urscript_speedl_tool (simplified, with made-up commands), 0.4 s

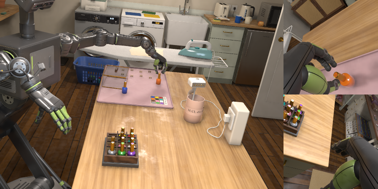R -249 568 932, 0 100 0, 97 -1 -24, 96, tips 15 -12 123, 21 106 124, 4 106 125, -13 107 122, -28 104 102. L 196 693 1927, 8 100 1, -96 8 -27, 25, tips 15 -27 124, 24 -67 126, 6 -67 126, -10 -40 66, -22 -39 60. Base. Camera 1626, 4 41 91, 99 -11 0

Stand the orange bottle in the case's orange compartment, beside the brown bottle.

right: speedl(in_tool([0.000, 0.000, 0.000, 0.00, 0.00, 0.00]), a=5)
right: rq_move(0)
right: set_thumb([0.000, 0.000, 0.000])
right: set_index([0.000, 0.000, 0.000])
right: set_middle([0.000, 0.000, 0.000])
right: set_ring([0.000, 0.000, 0.000])
right: set_little([0.000, 0.000, 0.000])
left: speedl(in_tool([-0.002, 0.002, 0.030, 0.00, 0.00, 0.00]), a=5)
left: rq_move(215)
left: set_thumb([0.002, -0.012, -0.002])
left: set_index([-0.002, 0.010, -0.002])
left: set_middle([0.000, 0.009, -0.002])
left: set_ring([0.000, 0.000, 0.000])
left: set_little([0.000, 0.000, 0.000])
set_base([0.000, 0.000, 0.000])
